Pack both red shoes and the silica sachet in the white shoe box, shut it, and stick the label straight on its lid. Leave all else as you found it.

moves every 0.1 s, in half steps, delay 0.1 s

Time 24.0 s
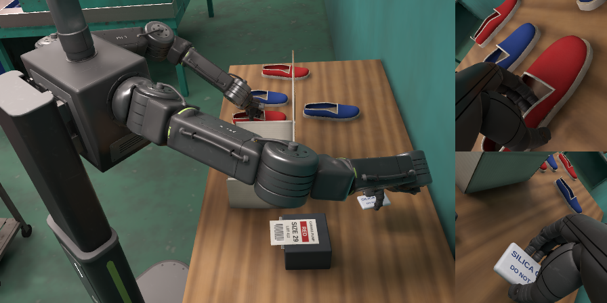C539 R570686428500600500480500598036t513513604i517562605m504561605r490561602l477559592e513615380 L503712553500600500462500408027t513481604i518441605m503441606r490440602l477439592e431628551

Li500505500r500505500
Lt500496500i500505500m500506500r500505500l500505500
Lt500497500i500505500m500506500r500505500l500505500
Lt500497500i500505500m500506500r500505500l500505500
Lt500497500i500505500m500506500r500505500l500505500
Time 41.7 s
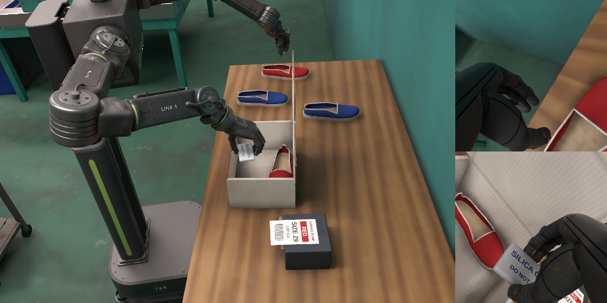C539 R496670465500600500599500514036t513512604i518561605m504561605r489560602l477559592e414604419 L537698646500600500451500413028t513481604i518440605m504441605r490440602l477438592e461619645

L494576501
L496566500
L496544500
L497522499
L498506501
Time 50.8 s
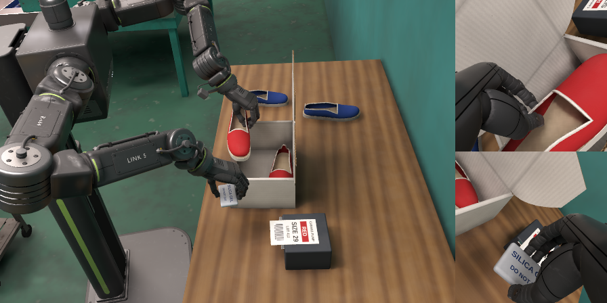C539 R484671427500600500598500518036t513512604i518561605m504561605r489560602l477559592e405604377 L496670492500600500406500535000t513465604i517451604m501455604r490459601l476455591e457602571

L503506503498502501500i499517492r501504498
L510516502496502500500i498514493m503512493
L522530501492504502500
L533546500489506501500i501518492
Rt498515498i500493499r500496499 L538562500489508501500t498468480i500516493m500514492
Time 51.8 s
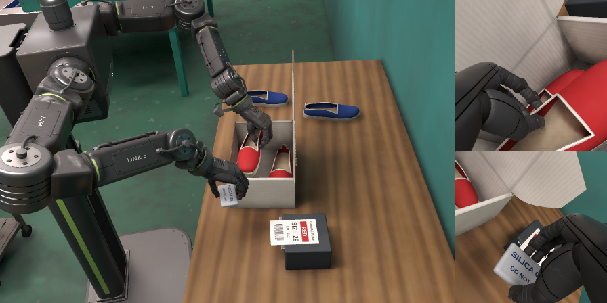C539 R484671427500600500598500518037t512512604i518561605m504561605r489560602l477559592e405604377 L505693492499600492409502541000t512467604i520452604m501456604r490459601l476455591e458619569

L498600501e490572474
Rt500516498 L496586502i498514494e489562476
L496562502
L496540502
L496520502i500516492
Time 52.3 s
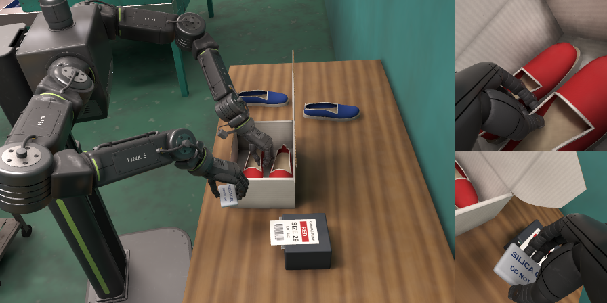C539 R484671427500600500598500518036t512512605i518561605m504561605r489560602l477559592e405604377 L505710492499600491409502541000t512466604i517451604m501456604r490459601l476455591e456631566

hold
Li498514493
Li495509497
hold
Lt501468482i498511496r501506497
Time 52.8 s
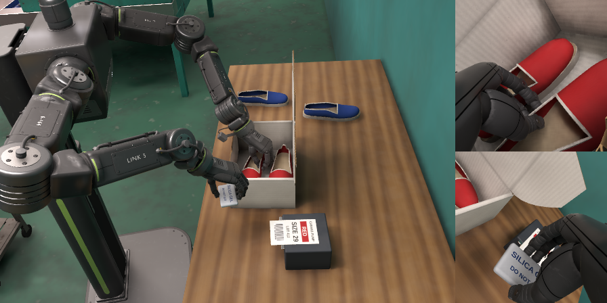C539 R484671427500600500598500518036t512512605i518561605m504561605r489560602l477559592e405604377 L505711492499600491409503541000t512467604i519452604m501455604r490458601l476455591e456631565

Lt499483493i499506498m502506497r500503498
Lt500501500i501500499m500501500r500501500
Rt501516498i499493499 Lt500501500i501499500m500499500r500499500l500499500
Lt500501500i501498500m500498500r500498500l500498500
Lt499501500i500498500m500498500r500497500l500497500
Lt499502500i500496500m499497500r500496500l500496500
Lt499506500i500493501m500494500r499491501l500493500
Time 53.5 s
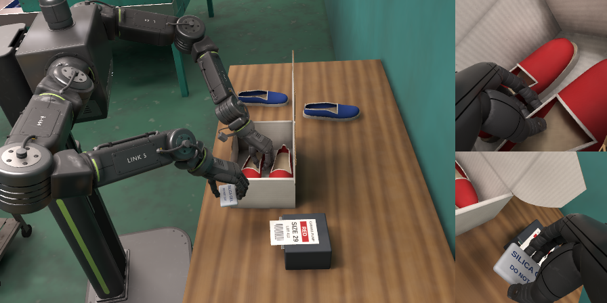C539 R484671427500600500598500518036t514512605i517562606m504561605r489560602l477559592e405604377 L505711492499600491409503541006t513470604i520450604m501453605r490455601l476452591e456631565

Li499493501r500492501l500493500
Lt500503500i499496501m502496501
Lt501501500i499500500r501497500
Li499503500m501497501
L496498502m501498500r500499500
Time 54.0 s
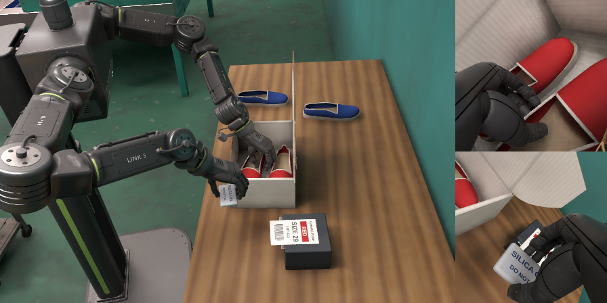C539 R484671427500600500598500518036t514512605i517562606m504561605r489560602l477559592e405604377 L505711492499600491409503541017t512475604i518444605m502448605r490447602l476445591e456632565

R498496501t499515497 L495494503m502498500
L495488503
L495470504
R497496503 L495446504m499500500
L496420506m499501500e510444522
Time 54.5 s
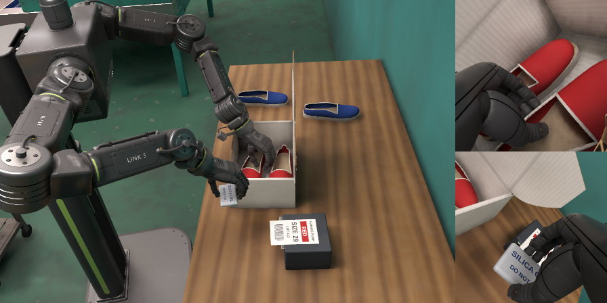C539 R484670427500600500598500518036t513512605i517562606m504561605r489560602l477559592e405604377 L505710492499600492409503541017t513475604i518446605m504446605r490446602l476445591e456631566

L496402511499500498500e510434526
R500498509 L494394525498498496500e506426541
R505500520500498500500 L491394544498496492500
R512502541 L488400565497494488500
R519506561500496500500t498515497 L487404585495494485500
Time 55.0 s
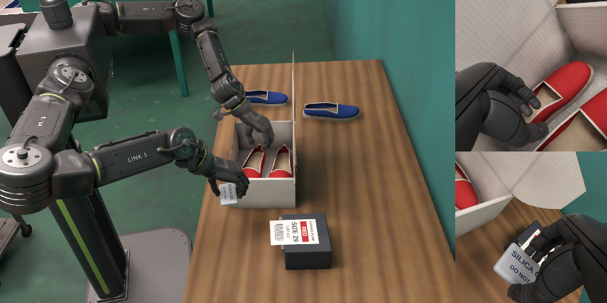C539 R485670428500600500598500519036t513512604i517562606m504561605r489560602l477559592e407606377 L504689496502600491408506539016t513475604i518446605m503446605r490446602l476445591e456616577

R528510584500494500500 L484406600496492482500
R535514605500492500500 L483408607495492480500e452452610
R539516618499492498500e612574539 L482410609495492480500e444452607
R542518626499492498500 L482410609495492480500e437456602
R543516628499492498500 L483412607495492480500e429462599
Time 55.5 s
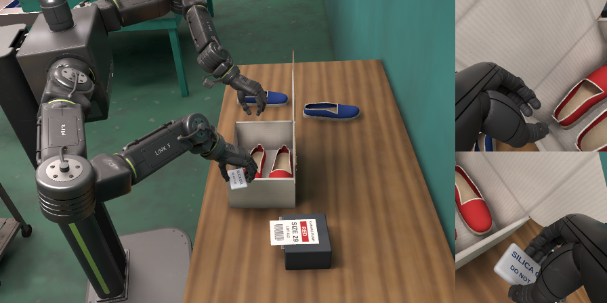C539 R492673447500600500597500523036t513512604i517561606m504561605r489560602l477559592e426619383 L502670516516598488408519534016t513475604i518446605m503446605r490446602l476445591e447606600

R542518630500490500500 L485414606494492478500e425470590
R542518630500490500500 L494426602494492478500
R541520628500490500500 L506438594494492478500
R539526618499492498500 L523458584495490480500
R535532605501492497500 L540480572495490480500
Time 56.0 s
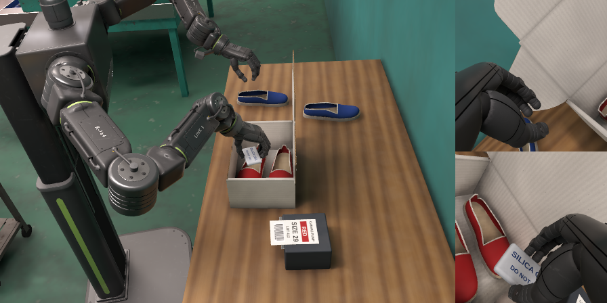C539 R501677473499600499596501529036t513512604i517561606m504561605r489560602l477559592e448632400 L502654537532594486410534528016t513475604i518446605m503446605r490446602l476445591e432603616

R529544586 L557504557495490480500
R522554567502496499500 L572524546494492478500
R515568546e519528537 L587542537494492478500e519556485
R508578527500498500500e506540532 L601558528494492478500e533566472
R504584514e496542524 L609566522496490478500e541578459
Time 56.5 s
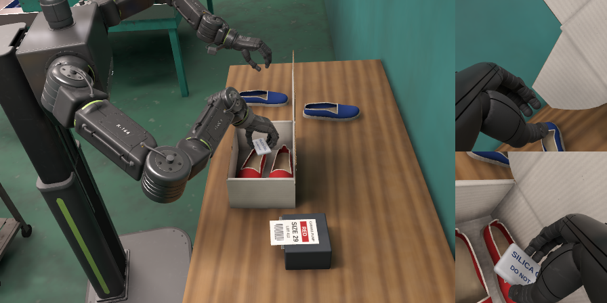C539 R507688489500600500595500533036t513512604i517561606m504561605r489560602l477559592e455640412 L516657548545588484415548521016t513475604i518446605m503446605r490446602l476445591e432611617

R500586504e489544518 L612572519496490478500e542590448
R498574501 L609572518494490478500e542598439
R497558499 L605570518494492478500e537600432
R497534499 L588560514496492482500e528586436
R497518499 L565548512498494486500
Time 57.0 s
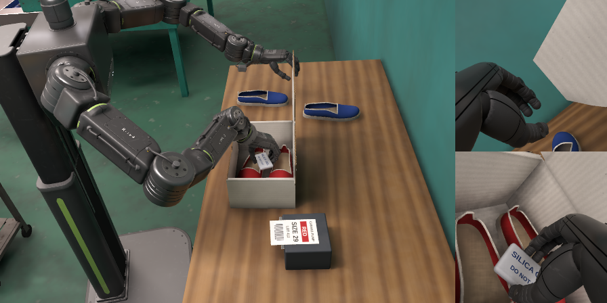C539 R507703490500600500594501533036t513512604i517561606m504561605r489560602l477559592e453647415 L540671552558580484421560514016t513475604i518446605m503446605r490446602l476445591e439629606

L540530506
R497500499
hold
hold
hold
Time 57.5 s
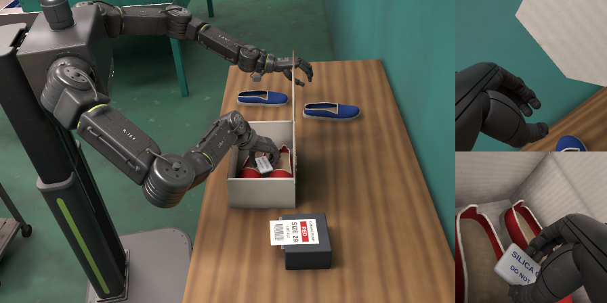C539 R507705490500600500594500533036t513512604i517561606m504561605r489560602l477559592e453647415 L547676553562577485424564512016t513475604i518446605m503446605r490446602l476445591e441635601

hold
hold
L499498498
R499498498 L498498496
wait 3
Rt499515498i501493498m500497499 Lt500501500i500499500m500499500r500499500l501499500
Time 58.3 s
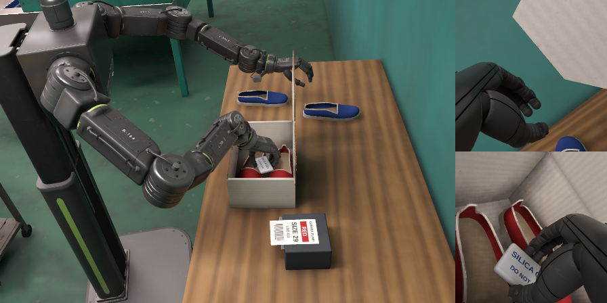C539 R507705490500600500594500533036t513512604i517561606m504561605r489560602l477559592e453647414 L547676553563577485424564512016t513475604i518446605m503446605r490446602l476445591e441635601

Rt499507499i500497499m500498499r500498500 Lt500506500i500494500m500493500r500493500l501493500
Rt500499500i499500500m500501500r500501500 Lt500512500i500488500m500488500r500488500l500488501
Ri499501500l500501500 Lt500516500i500484500m500485500r500487500l500484500
Rt500499500i500502500m500502500r500502500l500502500 Lt500518500i500483500m500483500r500484500l500484499
Rt500499500i500502500m500502500r500502500l500503500 Lt500518500i500483500m500482500r500483500l500485496
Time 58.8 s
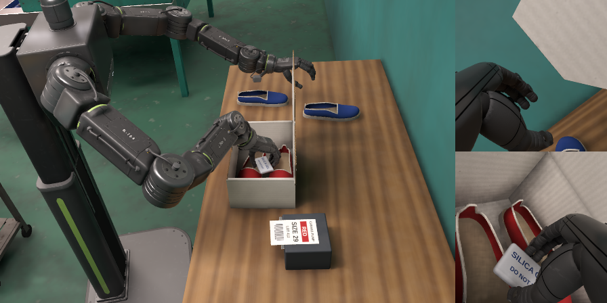C539 R507705490500600500594500533041t513509604i516563605m503563605r489561602l477560592e453647414 L547676553563577485424564512049t512492605i518429605m503430605r490430602l477427592e441635601

Rt500498500i500503500m500503500r500503500l500504500 Lt500518499i500486500m500482500r500481500l500487495
Rt500493500i500510500m500510500r500512500l500513500 Lt500513499i500490500m500487500r500488500l500491495
Rt500488500i501515500m500515500r500517500l500516499 Li500493499r500492499l500494497
Rt500485500i501517500m500518500r501518500l500517497 Ll500496498
Rt500484498i501516499m500517500r501516499l501512495
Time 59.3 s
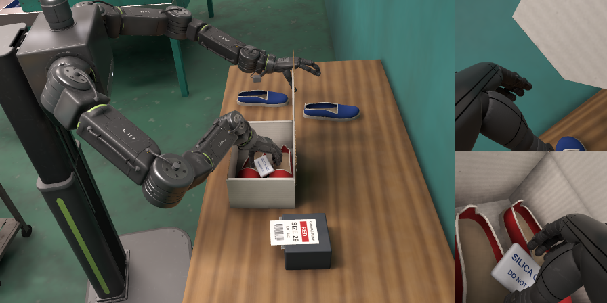C539 R507705490500600500594500533068t513498605i517579606m503579605r489579603l476578591e453647414 L547676553563577485424564512081t512510603i518411604m503411606r489411602l477413587e441635601

Rt500487497r500511499l500509496 Lr500499500
Rt500493498
Rt499500500r500502500l499505497
Rt500503501
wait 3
R498496501
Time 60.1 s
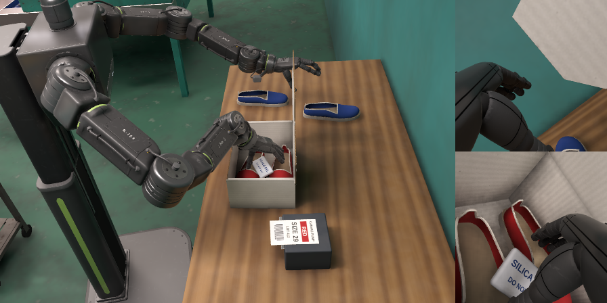C539 R507705490500600500594500533081t513490603i518589604m503589605r489590602l477585587e453647414 L547676553563577485424564512081t512510603i518411604m503411606r489410602l477412586e441635601

R498490501
R497478499
R497456497
R497428495501500497500
R496406482502500495500
R496394462503502492500
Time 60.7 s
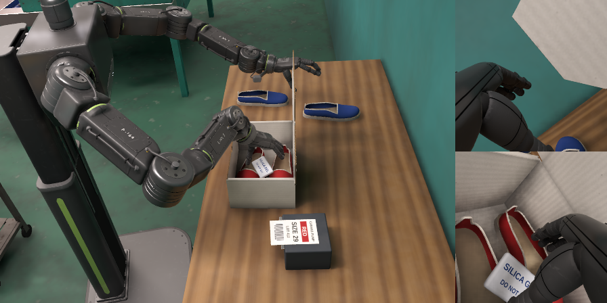C539 R507697489501600500594500533081t513490603i518589604m503589605r489590602l477585587e453643412 L547676553563577485424564512081t512510603i518411604m503411606r489410602l477412586e441635601

R493390442504504489500e481440439
R491390423504504485500
R490392412505506482500
R488392407505506482500
R490394406507506481500
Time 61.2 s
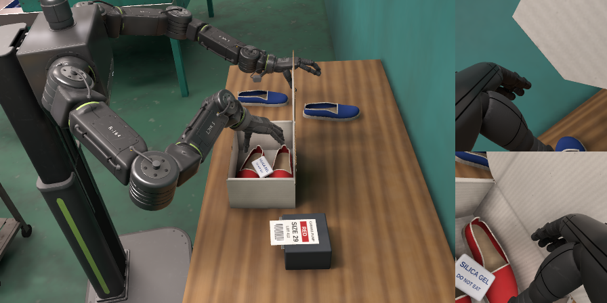C539 R506675476510599503595489530081t513490603i518589604m503589605r489590602l477585587e445631397 L547676553563577485424564512081t512510603i518411604m503411606r489410602l477412586e441635601

R490392406506506480500
R490392406506506480500
R490392406504506480500
R490394408505504482500
R490398408505506482500
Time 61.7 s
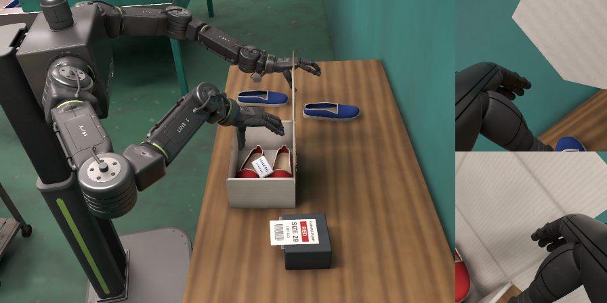C539 R505653456524597506593475525081t513490603i518589604m503589605r489590602l477585587e428617383 L547676553563577485424564512081t512510603i518411604m503411606r489410602l477412586e441635600

R495412412507506481500
R503430415506506480500
R512456422506506480500
R522484428506506480500
R535518438506506480500
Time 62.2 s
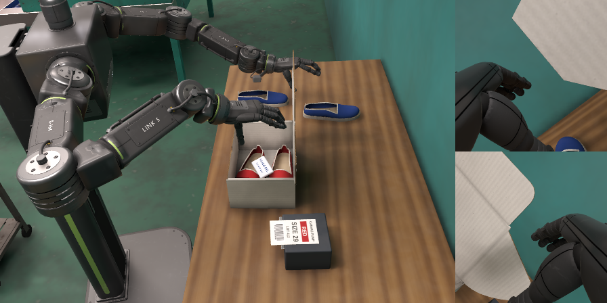C539 R506638440536593509590463521081t513490603i518589604m503589605r489590602l477585587e414608379 L547676553563577485424564512081t512510603i518411604m503411606r489410602l477412586e441635600

R547548443506506480500
R556574450504506480500
R563594456504506480500
R565608459504506480500
R567614463506506480500
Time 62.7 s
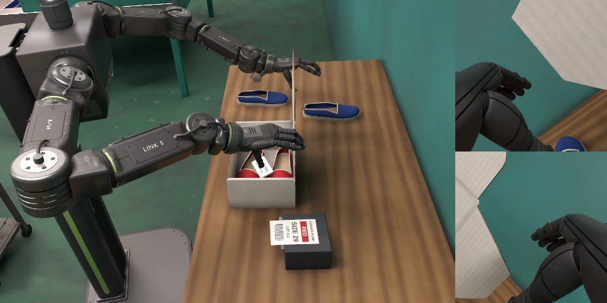C539 R518650427550586511584448515081t513490603i518589604m503589605r489590602l477585587e415611379 L547676553563577485424564512081t512510603i518411604m503411606r489410602l477412586e441635600

R565616464505506482500
R564612466505504482500
R553596471504504485500
R539574480503504488500e537556523
R523546487502504490500
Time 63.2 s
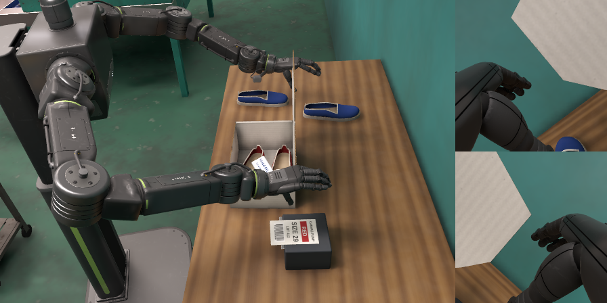C539 R531670420560579512579439511081t513490603i518589604m503589605r489590602l477585587e423621382 L547676552563577485424564512081t512510603i518411604m503411606r489410602l477412586e441635600

hold
hold
hold
hold
hold
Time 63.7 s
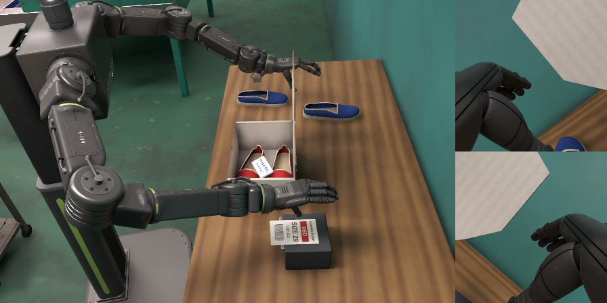C539 R534676418563576512576436509081t513490603i518589604m503589605r489590602l477585587e426625384 L547676553563577485424564512081t512510603i518411604m503411606r489410602l477412586e441635601

hold
hold
R497496503 L497498503
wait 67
R502498508 L499498494499502498500
R507498515 L502498486499506498500
R513498527 L506500471500512500500
R519498537 L510500456500518500500
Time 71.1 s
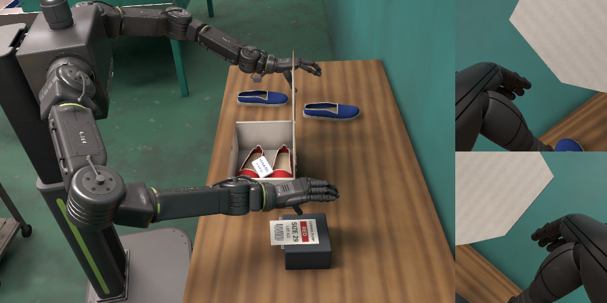C539 R535676420563576512576436508081t513490603i518589604m503589605r489590602l477585587e427626385 L548676551562576483425564514081t512510603i518411604m503411606r489410602l477412586e442635599

R520498544 L511498447500522500500
R515498546 L506498447500522500500
R499498540 L492498458
R483498534 L475498470
R469498528 L463498482
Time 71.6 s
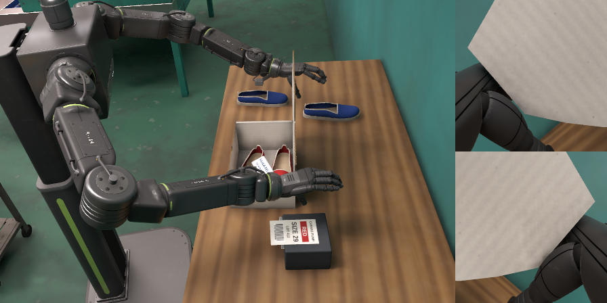C539 R537676428563576512576436508081t512489603i518589604m503589605r489590602l477585587e431628387 L548676541560577476427564523081t512510603i518411604m503411606r489410602l477412586e444636595

R459500526 L456498485e488496521
R449502528 L446500483t502500500e487496524
R444504530 L439504482500500500500e482494528
R435506532t503501500 L430506482t502500500
R430508539 L423508476t502500500
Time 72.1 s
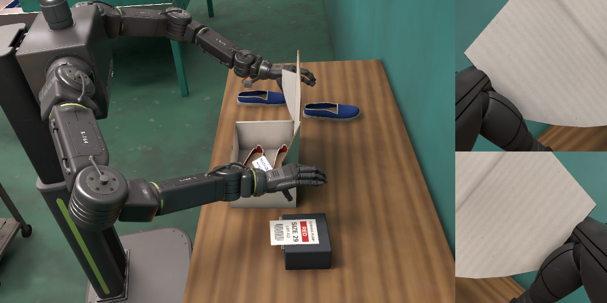C539 R527676433563576513576436509081t512489603i518589604m503589605r489590602l477585587e427626384 L538676538559576474427565523081t512511603i518411604m503411606r489410602l477412586e440636602

R428508549498504501500t502500500 L421508466502496499500
R431506560500506500500 L422506455502492499500
R440504570500512500500 L428504443502488499500e500514491
R449504576500516500500 L436504437500484500500e510516478
R464504574498518501500t499500500 L450504435501482502500
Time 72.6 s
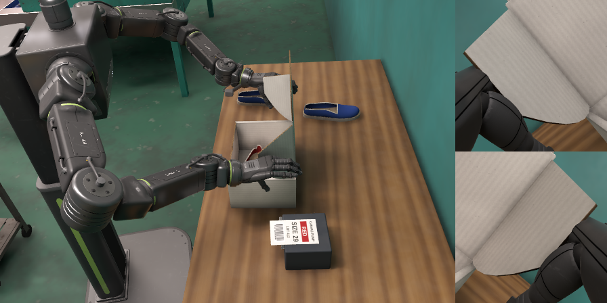C539 R516677443564576511576436506081t514489603i518589604m503589605r489590602l477585587e425627384 L524677531561576477427565521081t513511603i518411604m503411606r489410602l477412586e437638604

R477502559498516501500e534536526 L466502445501484502500t500499500
R495498513498504501500e512506508 L491498486500494500500
R511494466500492500500e487474486 L518494534500506500500t499500500
R527492430499484498500e470456474 L539492566502514499500
R539490418499482498500 L556492578502518499500
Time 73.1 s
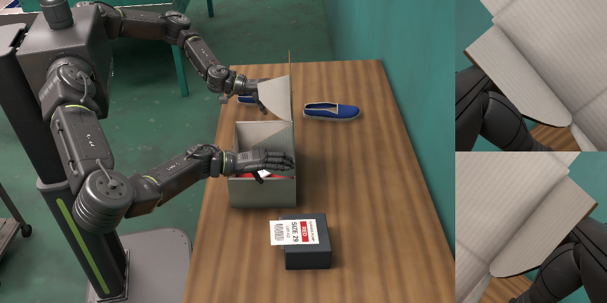C539 R514677447564577508577436503081t513489603i518589604m503589605r489590602l477586587e429630386 L521677526561576480425564517081t513510603i518411604m503411606r489410602l477412586e439640601

R553490418 L568492572500514500500
R560492424500492500500 L573492563
R554494440 L564494548500504500500
R540494457 L546494534
R522494477 L526496519
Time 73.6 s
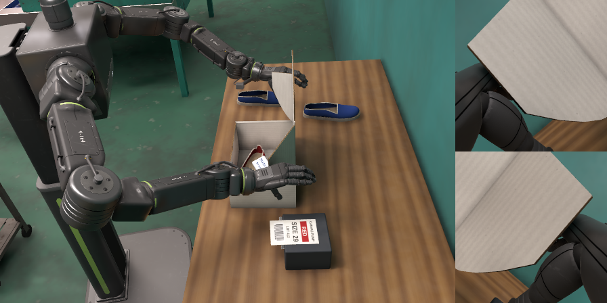C539 R525676432563576513576436508081t513489603i518589604m503589605r489590602l477586587e425625384 L536676540559577475427564523081t513511603i518411604m503411606r489410602l477412586e438636603

hold
hold
hold
hold
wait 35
R497494503502498504500 L498492501497502503500
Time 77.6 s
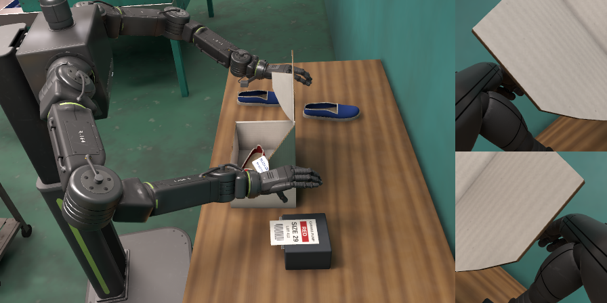C539 R527676430563576512576436508081t513489603i518589604m503589605r489590602l477587586e426625384 L538676541560576476427564523081t513511603i518411604m503411606r489410602l477412586e439636603

R499488507507496506500 L497486499494504507500
R501476511514492511500 L496474495487508515500
R500466513520488515500 L496466491482510519500
R500458515524486520500 L494458487479512525500
R499456518528486522500 L496454486476514529500
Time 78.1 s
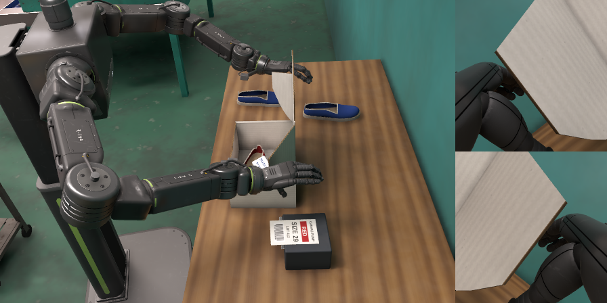C539 R527671432556580523581441507081t513489603i518589604m503589605r489590602l477587586e425622383 L537671539550579466422559522081t513511603i518411604m503411606r489410602l477412586e441629604

R500456515531486523500 L497454488472514530500
R500458513533486524500 L498456492470514529500
R500460509537488523500 L499460498467512528500
R501462506539490522500 L498462501467508528500
R500464504540492519500 L499464503467506528500
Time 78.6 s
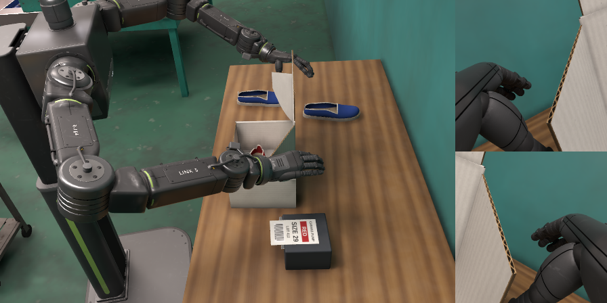C539 R527664436539579547589455503081t513489603i518589604m503589605r489590602l477587586e426616382 L536663536529578445413546518081t513511603i518411604m503411606r489410602l477412586e444616603

R500466500539494517500 L497468503466506527500
R494470501534496515500 L491474500470506521500
R485476507530496513500 L480480494474506514500
R474484516523496507500 L468488488481506507500
R468490526516494501500 L461492483484506503500
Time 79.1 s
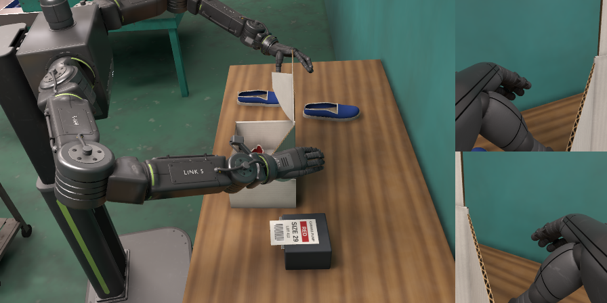C539 R525658437529569566593464496081t513489603i518589604m503589605r489590602l477587586e427609382 L534658535516569429408536514081t513510603i518411604m503411606r489410602l477412586e444612604

R466494531513492499500 L459496473487510500500
R468496537513490499500 L460498466486512502500
R471498546514488502500 L464500455485516507500
R475500556516484506500 L467500447483516510500
R480500562517482508500 L471500441484518512500
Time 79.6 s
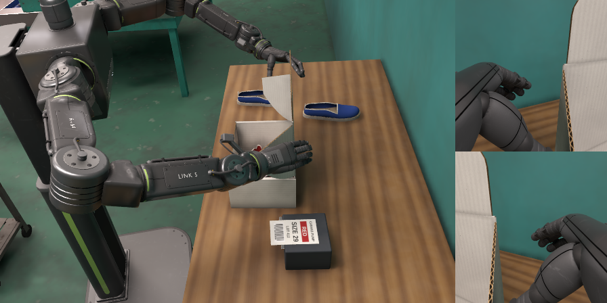C539 R520657444525563573593464499081t512490603i518589604m503589605r489590602l477587586e425611382 L527657528510562422408535517081t511510603i518411604m503411606r489410602l477412586e442615605

R484500567518482510500 L473502437486518513500t502500500e520514471
R487502568515482509500t502500500 L473504442489518509500t503500500e520516471
R486504566511482506500 L471508447490518502500e513524476
R476512553509484496500t503500500 L460518466490514492500
R461520535507488486500 L449528484489510481500t503499500
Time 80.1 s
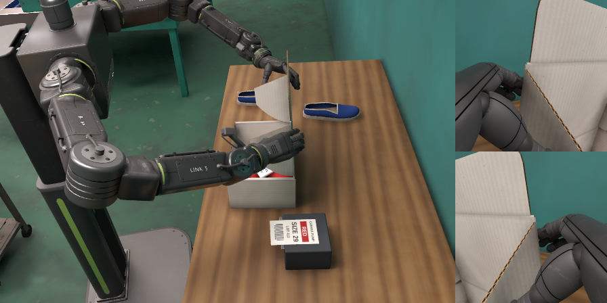C539 R516658458511556582595469509081t511488602i517589604m503589605r489590602l477587586e432612385 L521659515495555417409533527081t512511603i518410604m503411606r489410602l477412586e445619601

R447532520504492476500t503502500 L442538498490506474500
R443538511504496470500t503502500 L443546506490504469500t502498500
R447546505504498470500t503503500 L449554508491502471500t503498500
R454552501504498472500t504503501 L457560511492502473500t502497501
R461558501503498477500t503503501 L463560510496504482500
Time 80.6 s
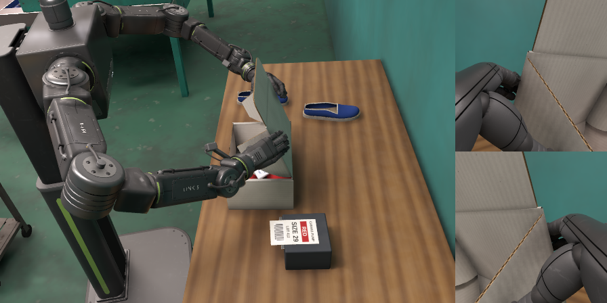C539 R507665461516551584588453511081t513491602i518589604m503589605r489590602l477587586e428617384 L511666515501550413417549527081t515509603i518410604m503411606r489410602l477412586e438634605

R466558498501496482500 L470558512500508491500t499498501i500502501
R471550498495490498500e515510509 L475546512511516506500t498499500
R474538496488482512500t500501500 L478532515521522517500i499502501
R478526495481474526500t499501500 L483506525525516521500t499499500
R481518493476470535500 L487484539524504520500t500499500
